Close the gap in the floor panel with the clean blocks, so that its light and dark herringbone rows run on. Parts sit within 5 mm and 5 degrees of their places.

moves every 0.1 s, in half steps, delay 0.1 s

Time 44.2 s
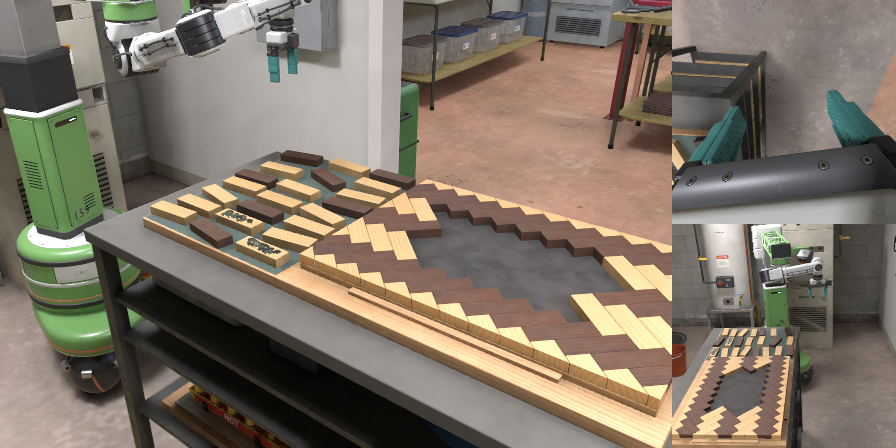C527 R461611706500600500542500591094e420566636

hold
B501501499
B503503498
R500500500 B505507496
B507510494
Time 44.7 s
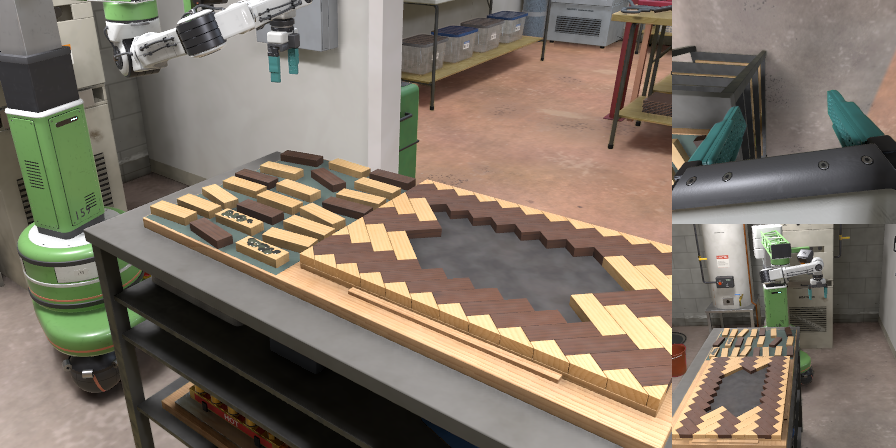C527 R462611705500600500543500590094e420566636

B510513492
B513517490
B516520488
B518523486
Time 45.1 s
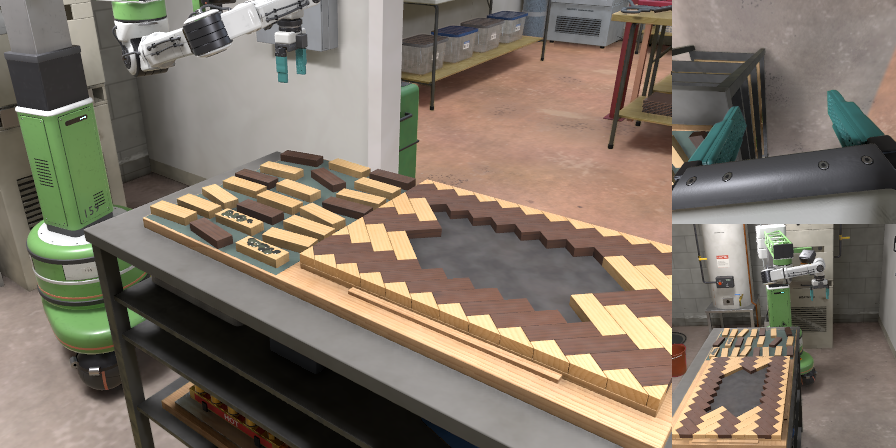C527 R469611704500600500545500589094e424566636

B520526484
B523529482
B525531481
B527534479
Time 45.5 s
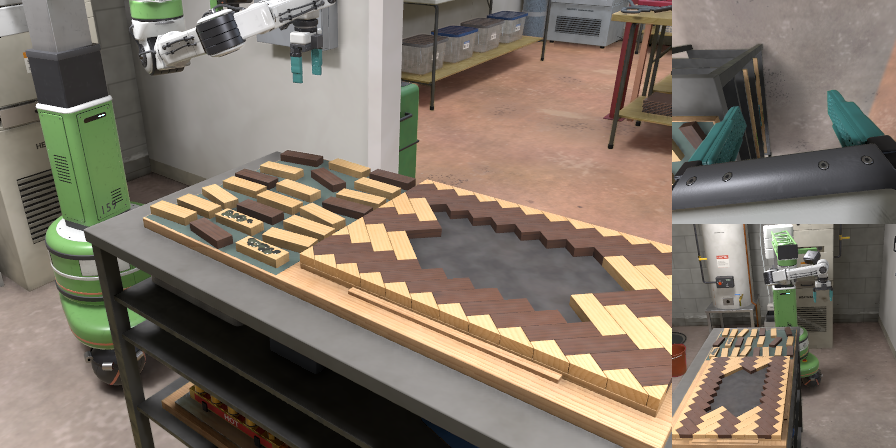C527 R480611702500600500550500587094e432566636

B529537477
B531539476
B533541475
B535543473
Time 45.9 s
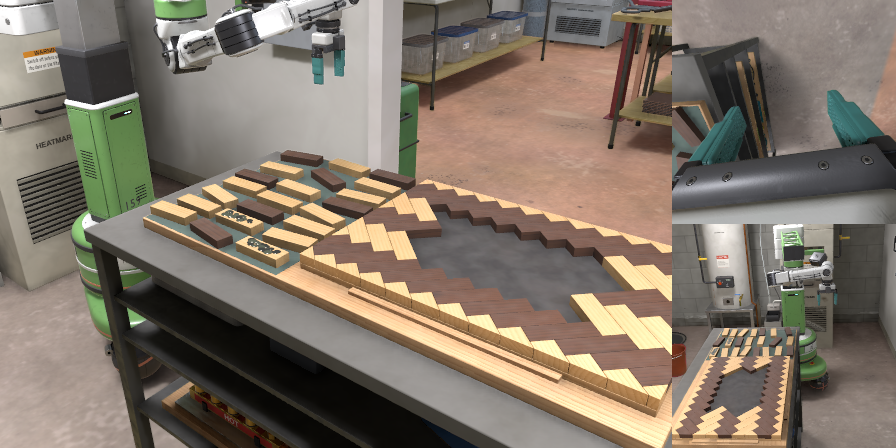C527 R496611697500600500556500583094e443566635

B537546471
B538548471
B539549470
B541550469
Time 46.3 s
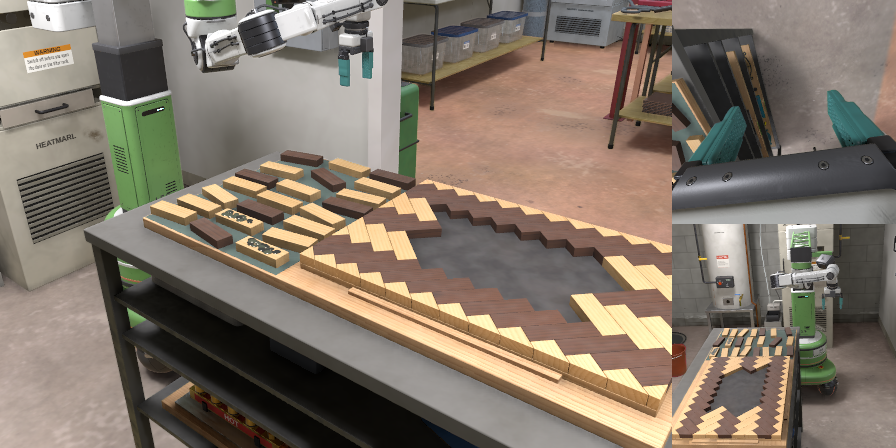C527 R515611690500600500563500578094e456566632

B542551468
B542552467
B543553467
B544554466
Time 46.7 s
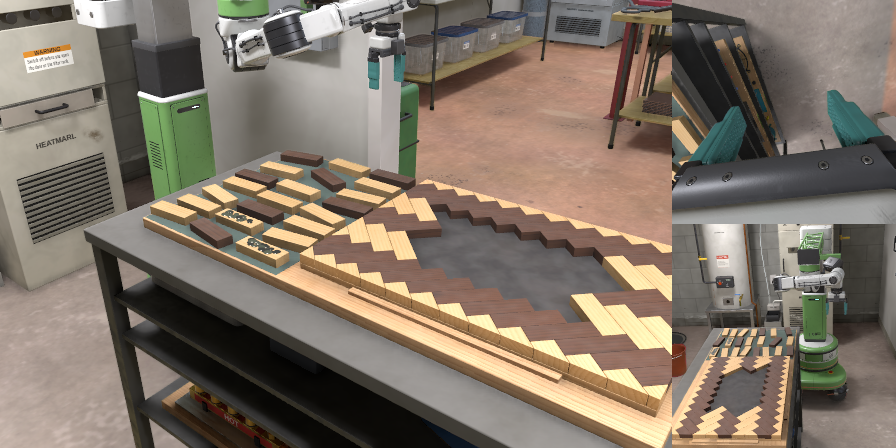C527 R536611679500600500570500571094e471566628

B544555466
B544555466
B545554466
B545554466
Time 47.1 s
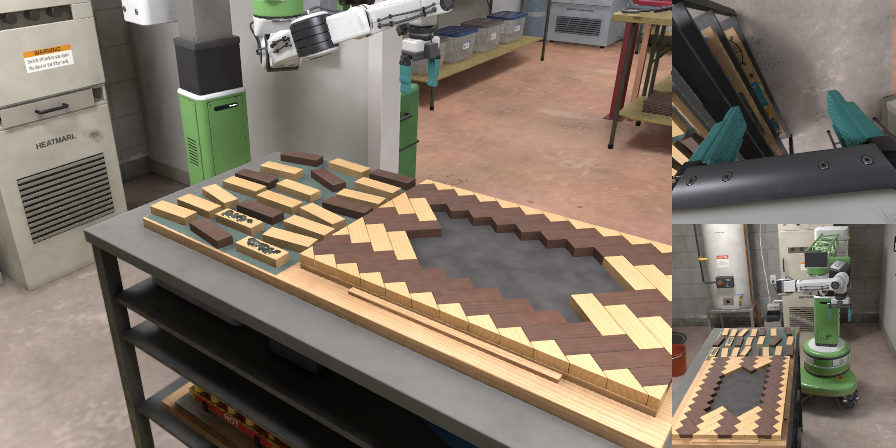C527 R557611667500600500577500564094e487566622

B544554466
B543554467
B543553467
B542552467
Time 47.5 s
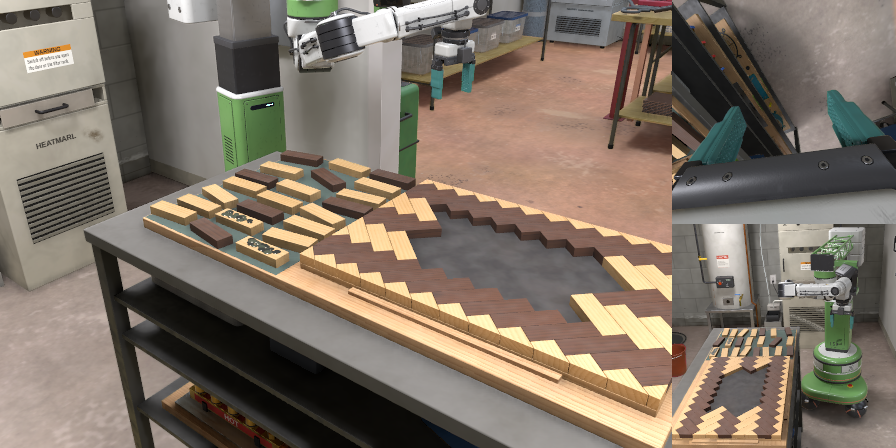C527 R576611652500600500583500555094e502566615

B541551468
B540550469
B539548470
B538547471
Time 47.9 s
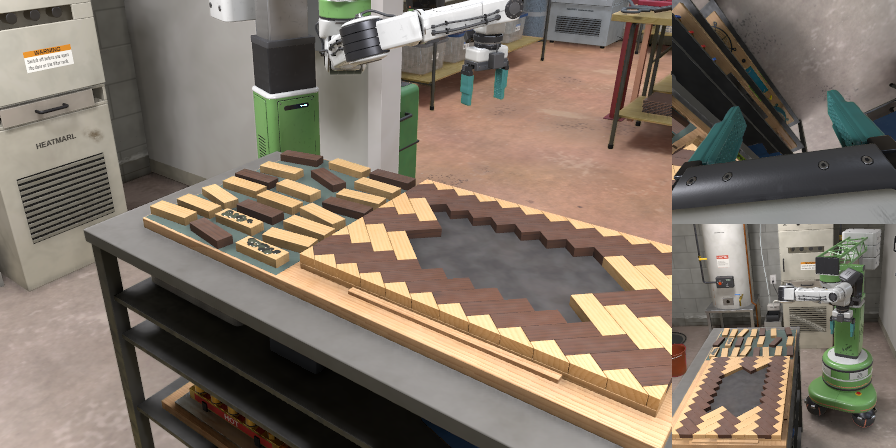C527 R592611636500600500588500547094e515566606

B536545473
B534543474
B533541475
B531538476
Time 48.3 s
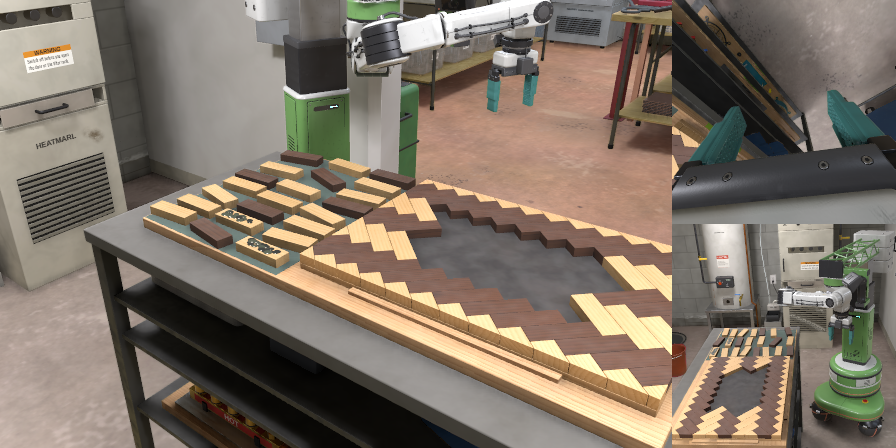C527 R605611621500600500592500540094e526566598

B529536478
B526533479
B524531481
B522528483
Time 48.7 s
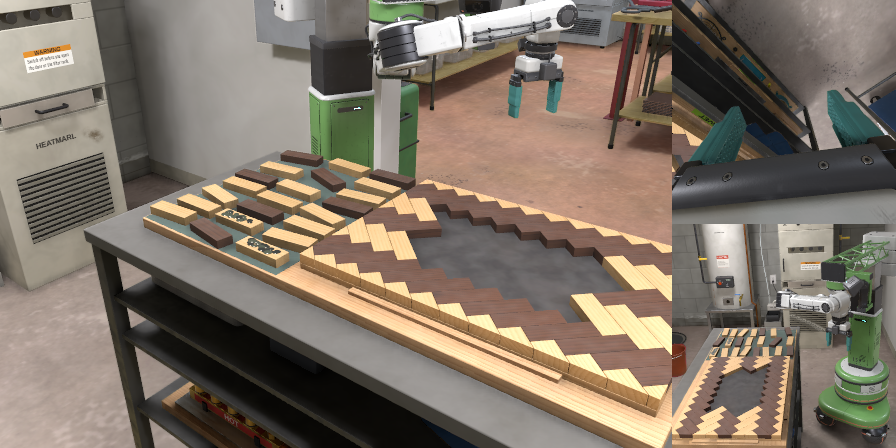C527 R614611609500600500594500533094e534566590

B520525485
B517522486
B515519488
B512516490
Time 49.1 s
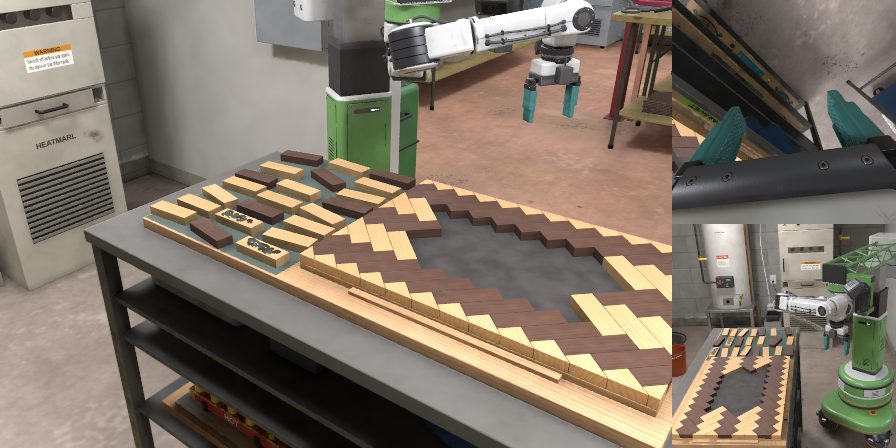C527 R620611600500600500596500529094e540566585

B510512493
B507509495
B504506496
hold
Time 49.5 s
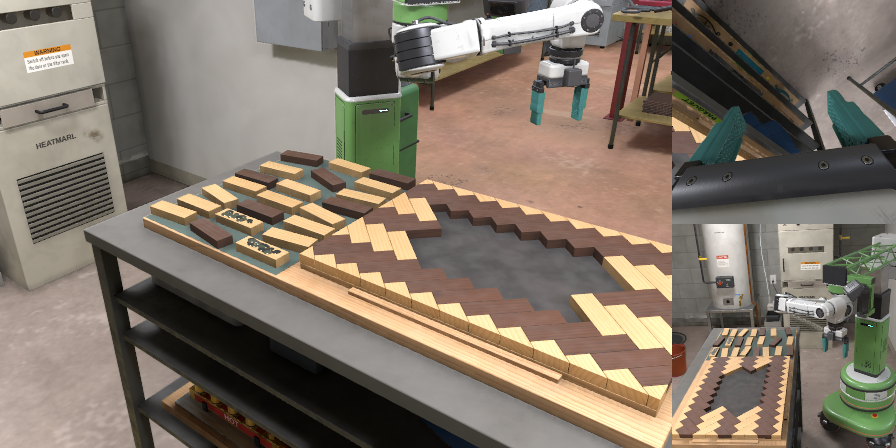C527 R623611595500600500596500527094e543566582

hold
hold
R496500500500504500500
R487500500500510500460
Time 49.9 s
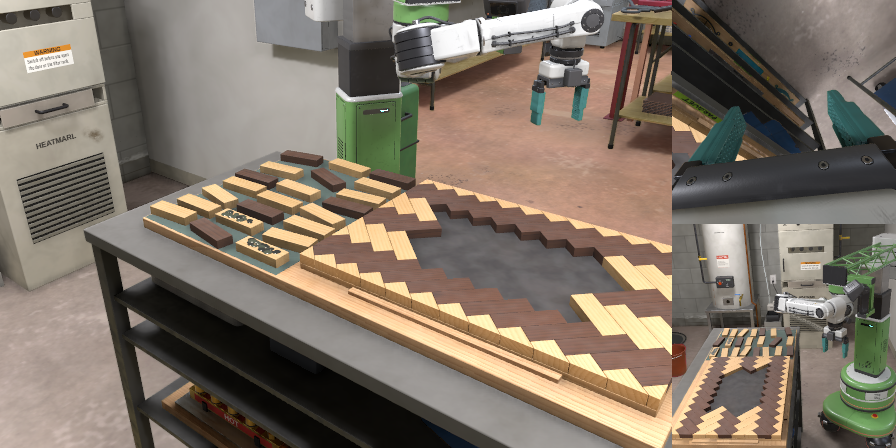C527 R623611595500600500596500527094e543566582

R474502497500518500460
R462504495500526500460
R451506494500534500460
R446506494500540500464
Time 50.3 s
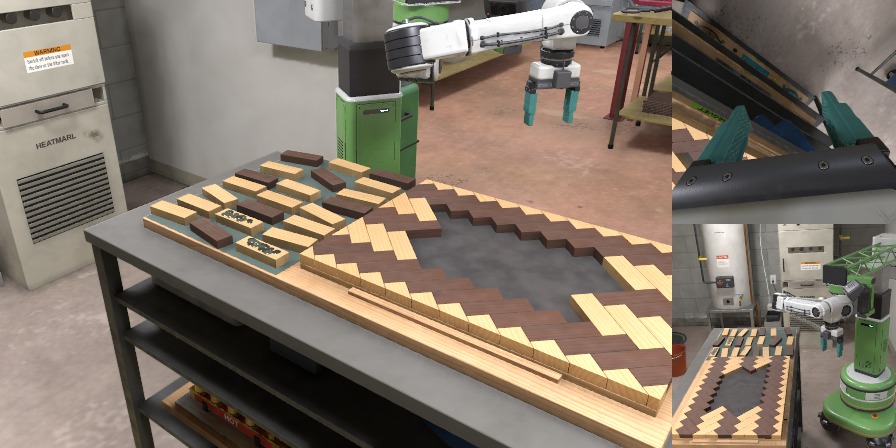C527 R617612595500600500599500512078e537566583

R442506494500542500500
R442508494500540500500
R442508494500540500500
R445508493500540500500
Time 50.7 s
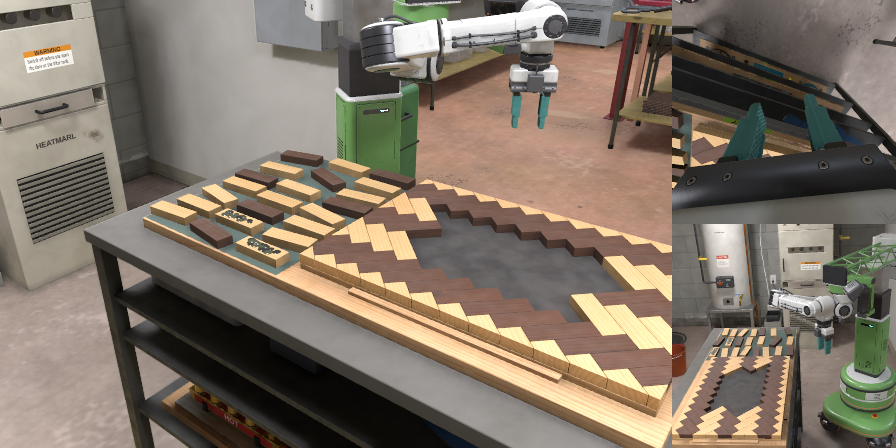C527 R605613593500600500599500483046e525566586

R443508492500542500500
R442510494500540500500
R442510494502540501500
R445510493502540501500
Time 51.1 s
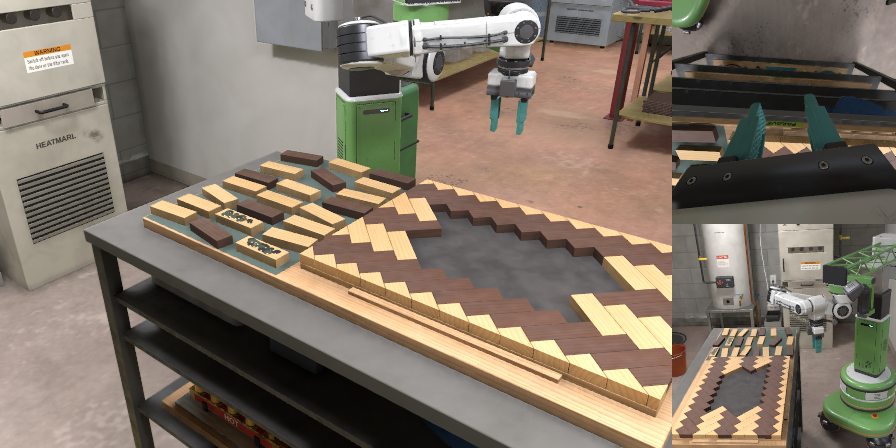C527 R593615592500600500589500455046e512566591

R445510493500542500500
R444510495500540500500
R442512494500540500500
R443512492499540502500
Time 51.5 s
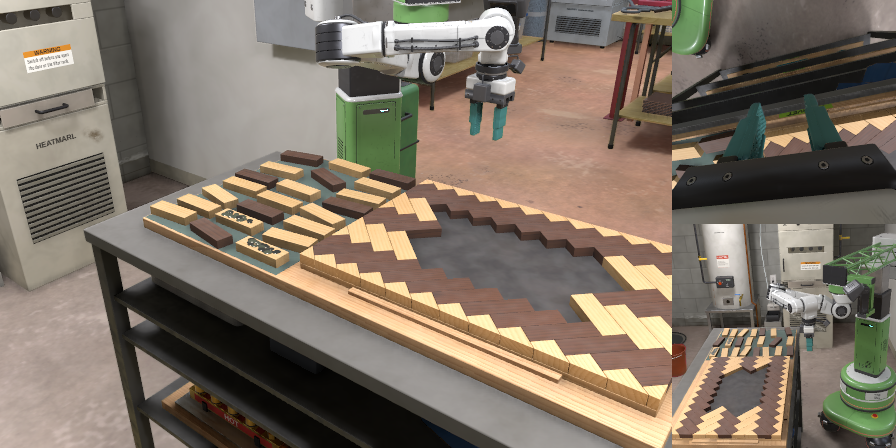C527 R581617590500600500572500431046e501567598

R443512492499542502500
R445512493500540500500
R444512495500540500500
R442512494500540500500
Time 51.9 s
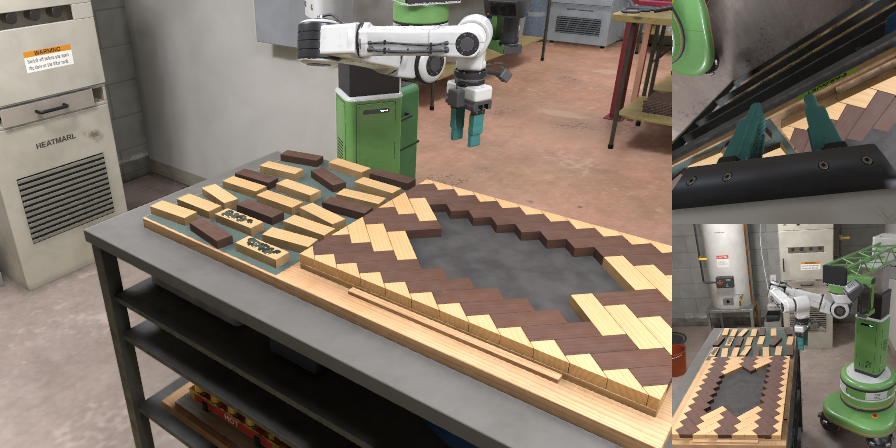C527 R569620588500600500549500413046e490567607

R442514494500542500500
R442514494500540500500
R445514493500540500500
R443514492500540500500
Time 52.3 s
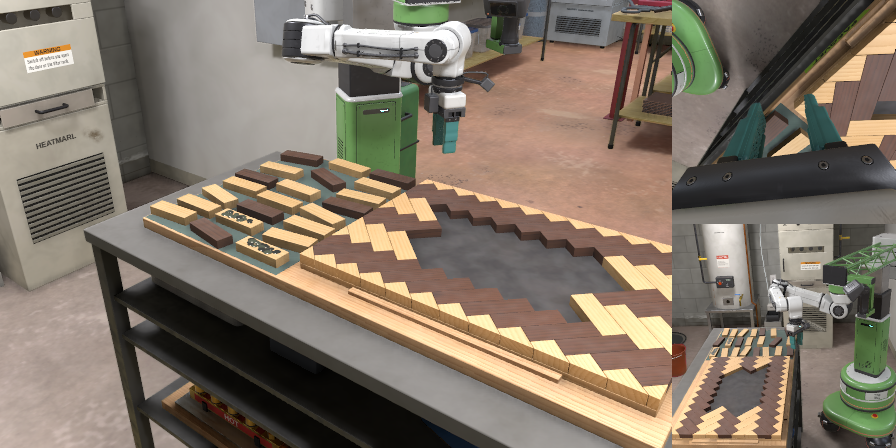C527 R557623587500600500521500402046e482568616

R443514492500542500500
R444516495500542500500
R444516495500540500500
R443516492500540500500
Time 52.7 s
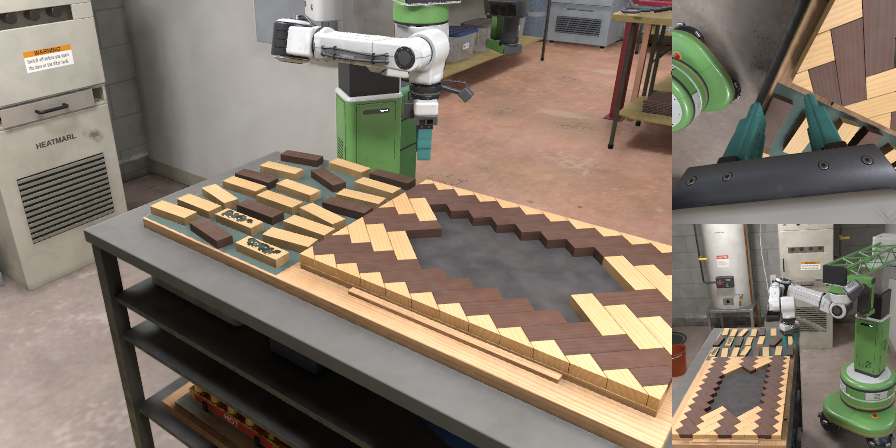C527 R546627585500600500491500400046e475570626

R443516492500540500500
R444518495500540500500
R444518495499540502500
R445516493499540502500
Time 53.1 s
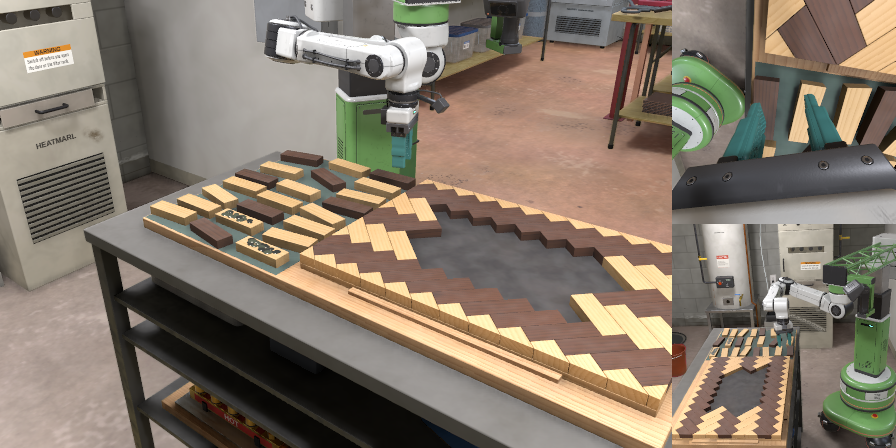C527 R534630584501600500463500407046e470572635

R449516493502538501500
R455514494500532500500
R468510496500522500500
R478506499500514500500
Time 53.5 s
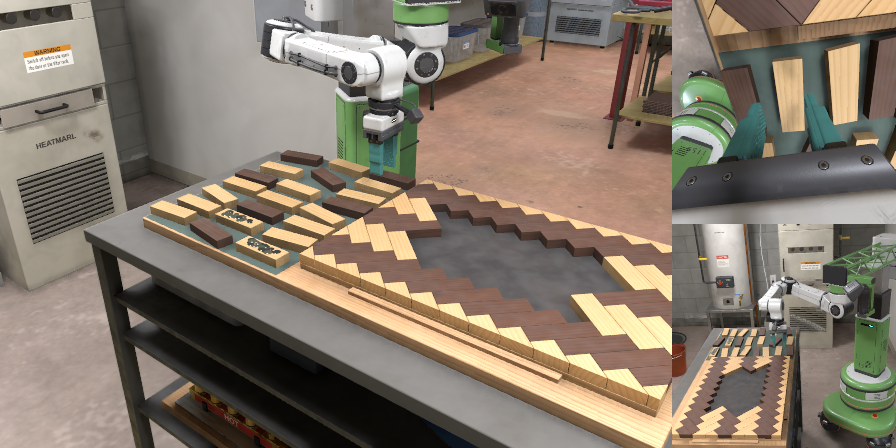C527 R524634582500600500441500419046e467573642

R489502499500508500500
hold
hold
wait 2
R500514500
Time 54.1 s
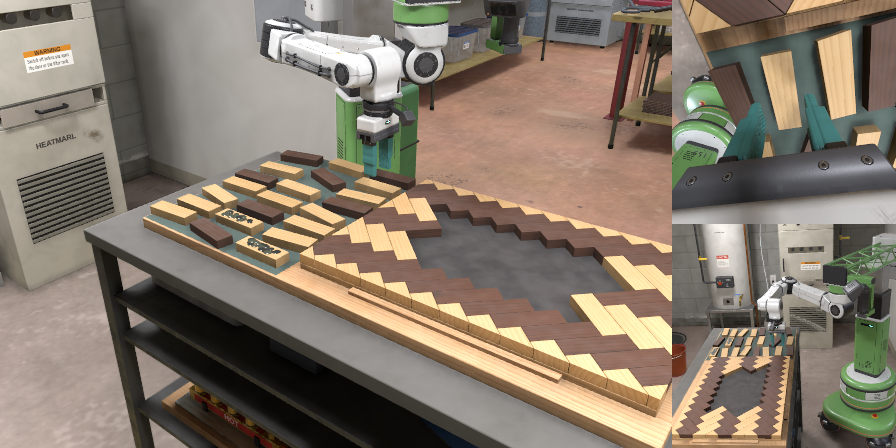C527 R522634582500600500437500422046e466573644

R500528500
R500536500
R500536500
R500528500499502502500
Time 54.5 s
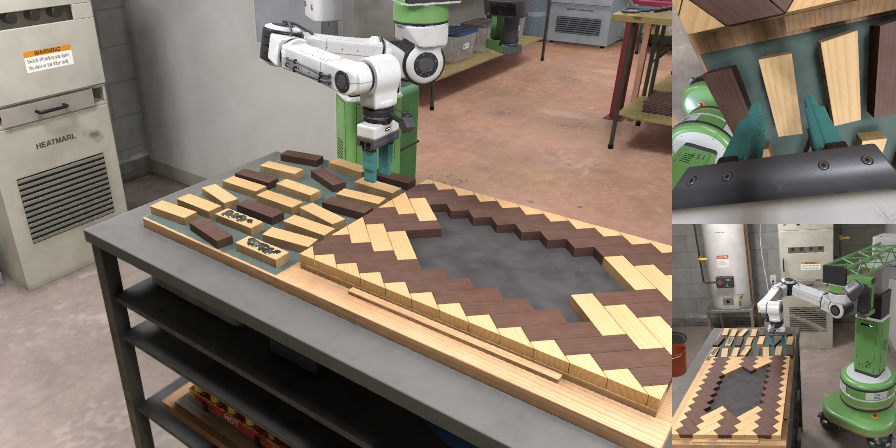C527 R522639582500600500437500422046e466576643

R502518501
R502508501500500500500
hold
hold
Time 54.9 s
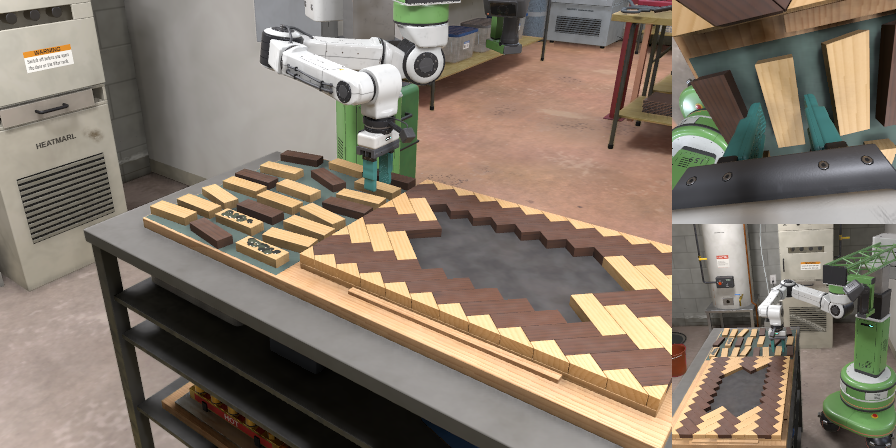C527 R522643582500600500436500423046e466578642

R499498502500500500480
R500500500
R500500500
hold
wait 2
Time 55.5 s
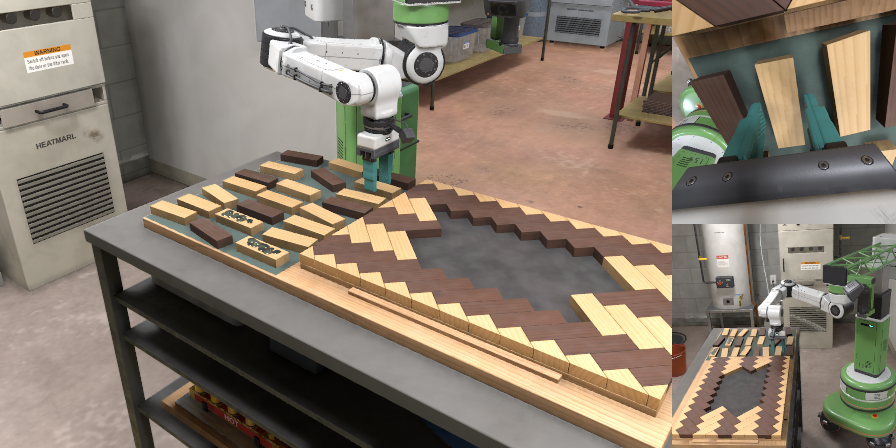C527 R522643582500600500437500423042e466578642

hold
hold
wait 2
R501482498
R504462493500504500500
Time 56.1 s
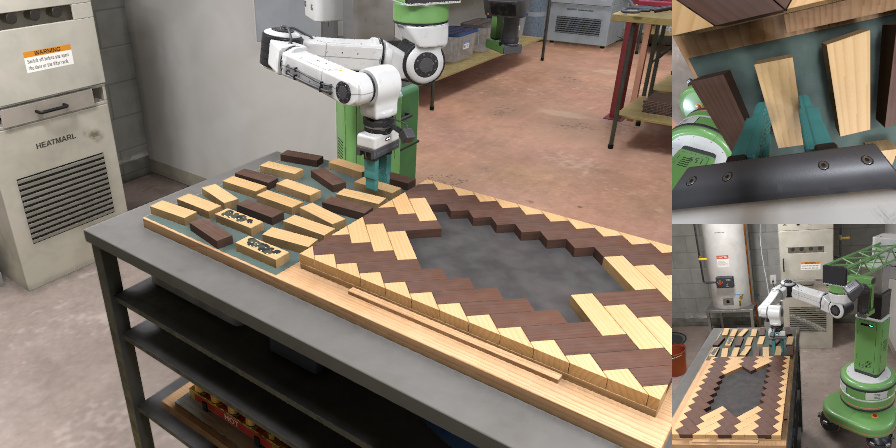C527 R522643582500600500437500423034e466578642

R513448480500510500500
R523446465500516500500
R536454446500526500500
R543466432500532500500
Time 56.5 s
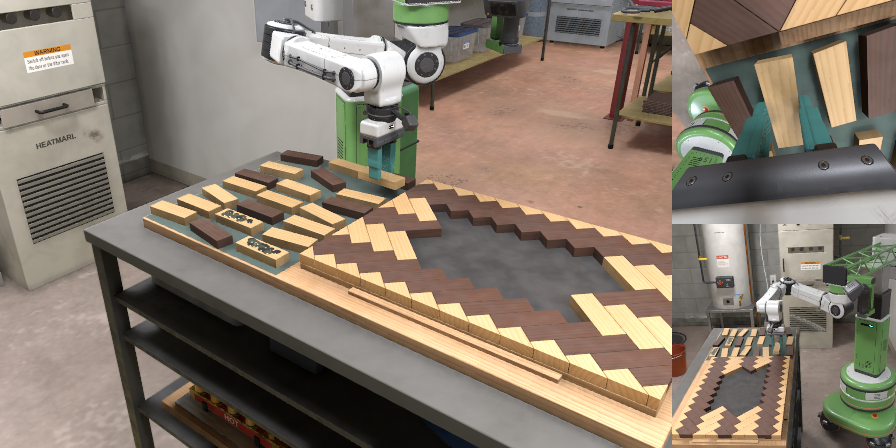C527 R524634578500600500432500427034e468573639

R552482421500538500500
R553492417500540500500
R555498414498540499500
R555500414498540499500
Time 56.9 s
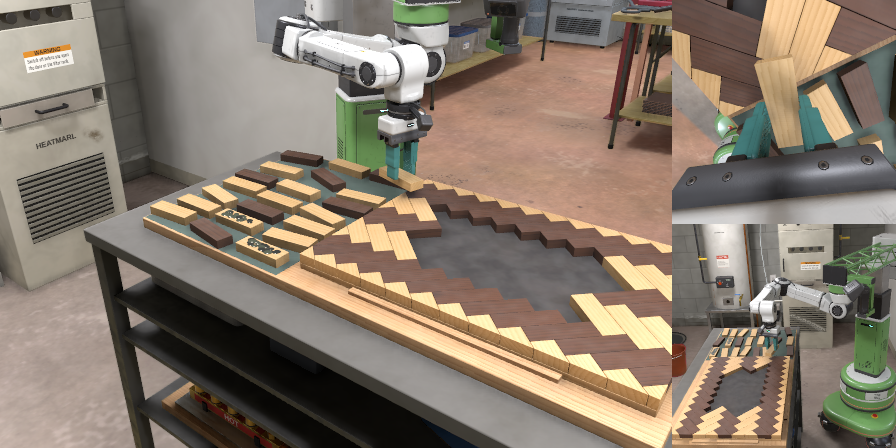C527 R535630563500600501415500447034e477569622

R554502416497540501500
R553504417499540502500
R549508426500536500500
R540514438498530499500
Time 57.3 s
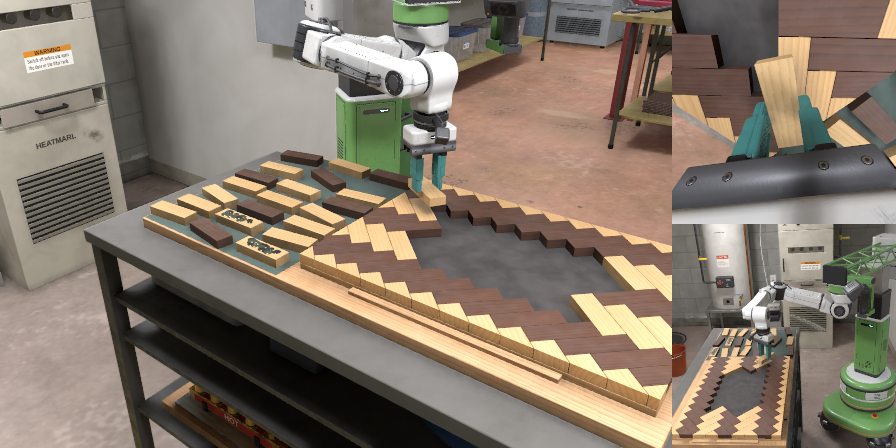C527 R546630545500600500404500474034e491569606

R525516457497520501500
R516516475497512501500
R508510489
hold
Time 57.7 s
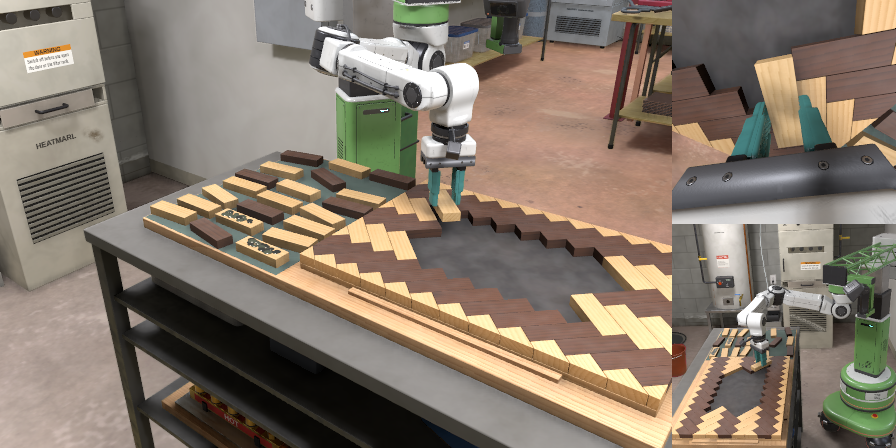C527 R553633536500600500401500489034e499571598

hold
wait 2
R497502501
R496506500503500499500
R496510500
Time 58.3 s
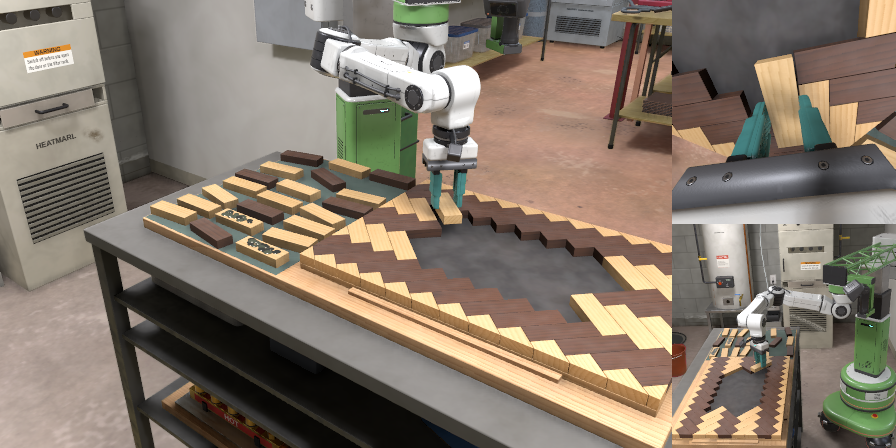C527 R553634535500600499401500490034e499571598

R500512500500500500500
R499514502
R498516504
R498514504
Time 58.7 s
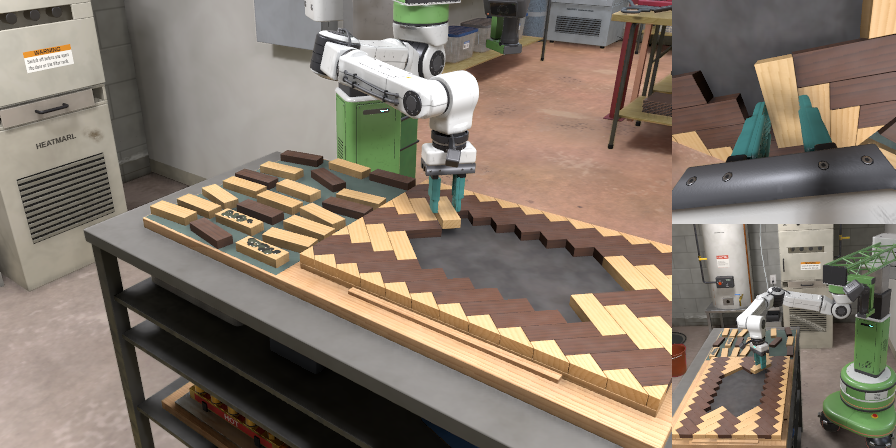C527 R552636535500600500401500490034e499573598

R499508502
R499504502
R499504502500500500512
hold
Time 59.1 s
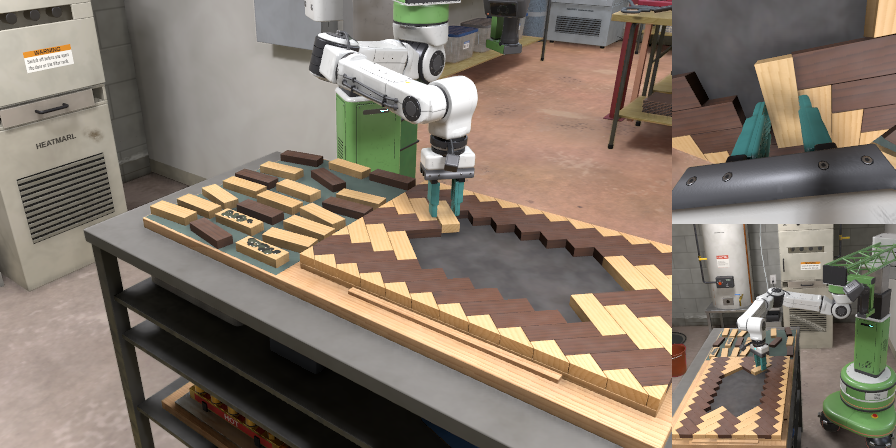C527 R552638535500600500401500490034e498574598

hold
hold
hold
hold
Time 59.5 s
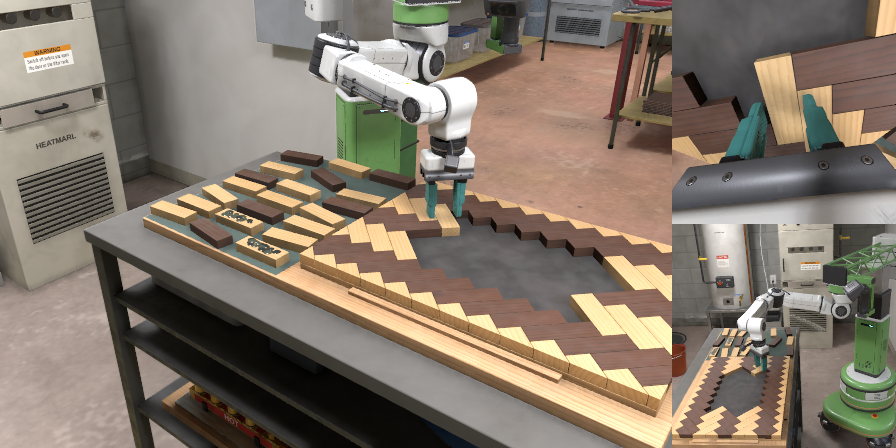C527 R552639535500600500401500490047e498574598

hold
hold
R495486509500496500500
R493474521500492500500
R485470544500484500500
